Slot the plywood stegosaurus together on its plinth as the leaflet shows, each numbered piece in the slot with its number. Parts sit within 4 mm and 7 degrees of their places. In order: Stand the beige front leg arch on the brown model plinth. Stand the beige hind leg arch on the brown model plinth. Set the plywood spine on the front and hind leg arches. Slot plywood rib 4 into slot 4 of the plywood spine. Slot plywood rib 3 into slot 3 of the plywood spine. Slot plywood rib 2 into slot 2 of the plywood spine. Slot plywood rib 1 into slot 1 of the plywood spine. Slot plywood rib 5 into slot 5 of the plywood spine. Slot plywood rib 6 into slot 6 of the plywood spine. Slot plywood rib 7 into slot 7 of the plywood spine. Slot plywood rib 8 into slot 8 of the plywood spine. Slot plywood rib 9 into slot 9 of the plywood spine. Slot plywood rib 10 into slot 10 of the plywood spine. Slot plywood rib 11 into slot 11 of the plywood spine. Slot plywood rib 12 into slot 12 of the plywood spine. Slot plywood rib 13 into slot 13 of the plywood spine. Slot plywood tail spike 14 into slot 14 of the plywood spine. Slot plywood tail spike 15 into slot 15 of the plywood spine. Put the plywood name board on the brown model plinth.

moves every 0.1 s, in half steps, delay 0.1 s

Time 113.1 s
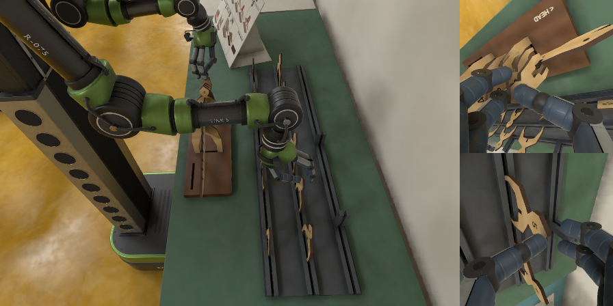C554 R533669350550585485587451509013t500501641i512532647m488529647e435603358 L469660454496589455557539572000t500487632i512468647m488478651e375602468

R497510500 L498514499
R497510500 L498514499
R499510502 L500514500
R499510502 L499514502
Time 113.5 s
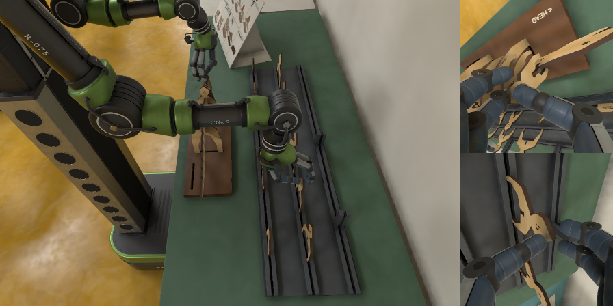C554 R533671350550585485587451509013t500501641i512532647m488529647e435603357 L469662453496589455557539572000t500487632i512468647m488478651e375602468

R499510502 L499514502
R497510500 L497514500
R498510499 L497514500
R498510499 L498514499
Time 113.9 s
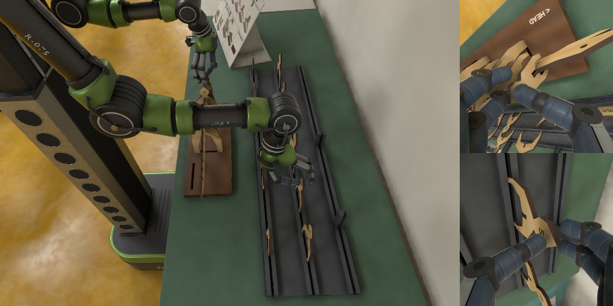C554 R533673350550585485587451509013t500501641i512532647m488529647e435603358 L469665454496589455557539572000t500487632i512468647m488478651e375602468

R498510499 L498514499
R497512500 L498514499
R497512500 L497514500
R499510502 L497514500
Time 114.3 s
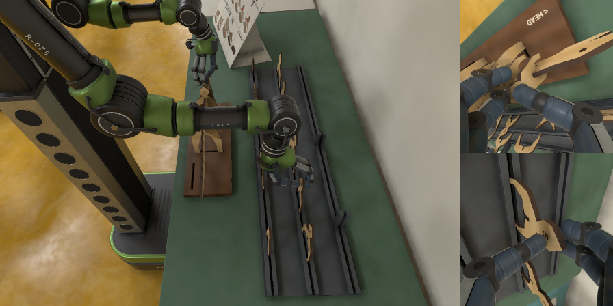C554 R533675350550585485587451509013t500501641i512532647m488529647e435603358 L469667453496589455557539572000t500487632i512468647m488478651e375602468

R500508500 L499510502
hold
hold
hold
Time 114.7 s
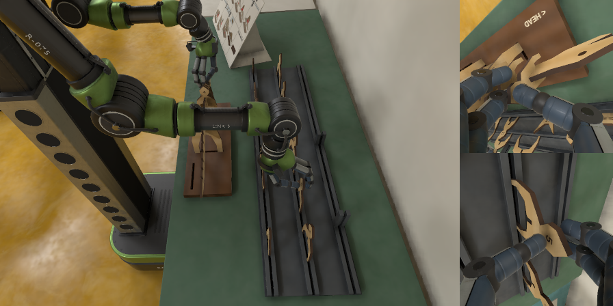C554 R533677350550585485587451509013t500501641i512532647m488529647e436603358 L469669454496589455557539572000t500487632i512468647m488478651e375602468

R497498500 Lt500504503m500501499
Lt500518511m500490500
Lt500521512m500489500
Lt500522511m500488500
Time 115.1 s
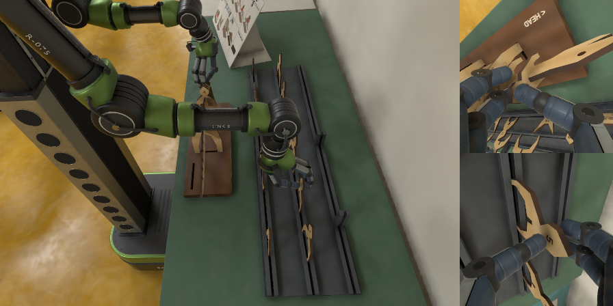C554 R533677350550585485587451509013t500501641i512532647m488529647e436603358 L469669454496589455557539572002t500491635i512468647m488477651e375602468

Lt500505503m500496498
L498500499t500495498
Lt500490496m500501498
Lt500492496m500502498
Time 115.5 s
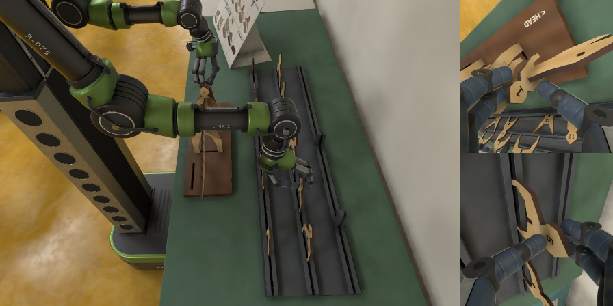C554 R533677350550585485587451509013t500501641i512532647m488529647e436603358 L469669454496589455557539572020t500505643i512468647m488469649e375602468

Lm500502498
hold
hold
Rt500509493i500491501m500493502 Lm500500499
Ri500493502
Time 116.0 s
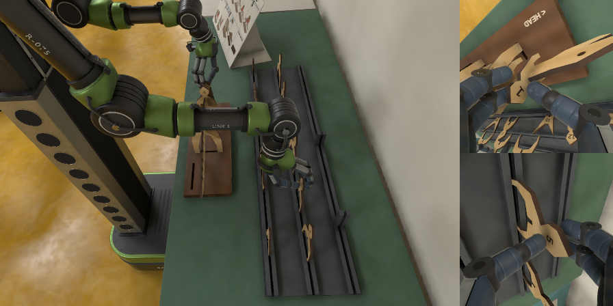C554 R533677350550585485587451509013t500501640i512532647m488529647e436603358 L469669454496589455557539572013t500499640i512468647m488471647e375602468

Rt500508494i500493502m500493502
Ri500491501m500490500
Rt500504498i500490500m500490500
Rt500505498i500489499m500489499
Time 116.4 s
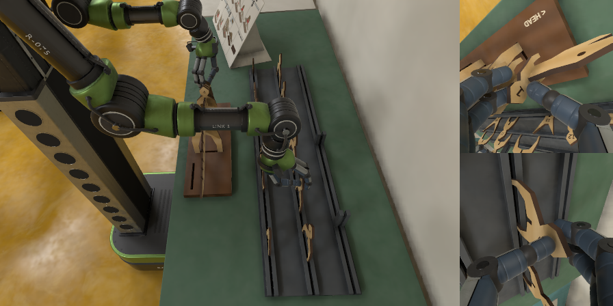C554 R533677350550585485587451509000t500509635i512524649m488523649e436603358 L469669454496589455557539572013t500499640i512468647m488471647e375602468

Rt500506497i500487498m500489498
Rt500507496m500490498
Rt500508494
Rt500509492
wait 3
R497486500 L497484500
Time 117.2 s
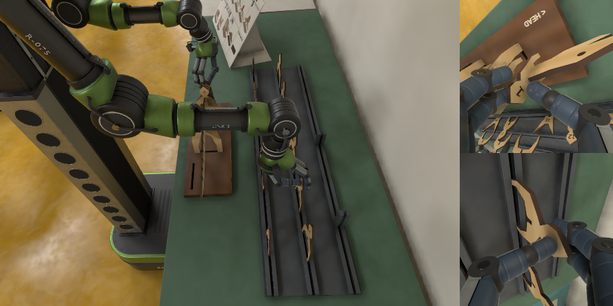C554 R533677350550585485587451509000t500511633i512523650m488523651e436603358 L469669454496589455557539572013t500499640i512468647m488471647e375602468

R497470500 L499466502
R498448499 L499444502
R496434502500498500500 L500432503500498500500
R483426512501490498500 L511432508497486500500
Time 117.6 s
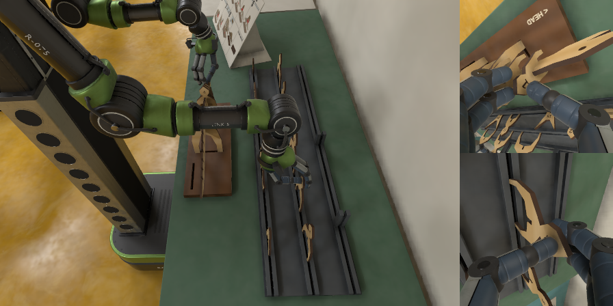C554 R533673350550585485587451509000t500511632i512523650m488523651e435603358 L469665454496589455557539572013t500499640i512468647m488471647e375602468

R465424526504480495500 L523442515496470502500
R447426540506470495500 L539456522495454504500
R434428553508462493500 L548466526494442505500
R423430562508456493500 L557478531492434507500
